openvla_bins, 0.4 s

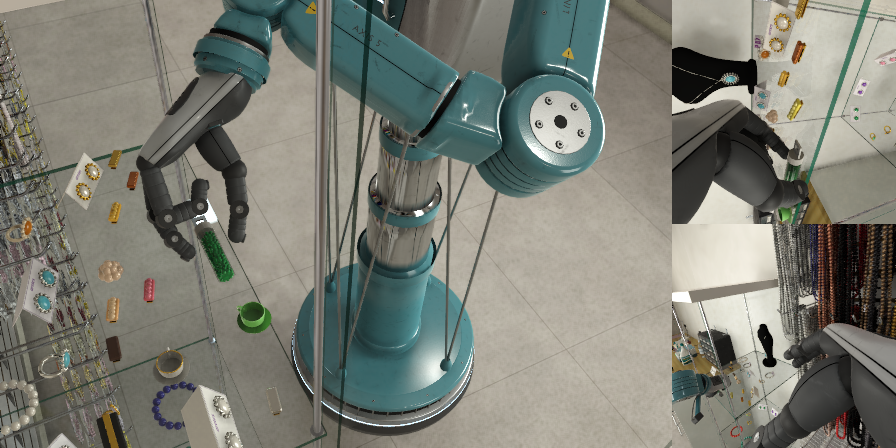R -258 -496 682, 51 86 6, -63 42 -66, 96, tips 15 -12 123, 21 106 124, 4 106 125. L -111 11 598, 28 95 15, 89 -31 32, 17, tips 15 -24 124, 15 -70 125, 6 -44 74. Camera 465, 3 -67 -74

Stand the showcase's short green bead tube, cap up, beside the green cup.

128 128 128 128 128 128 255 128 128 128 128 128 128 128 128 128 128 128 128 128 128 128 24 128 123 128 129 134 128 128 128 128
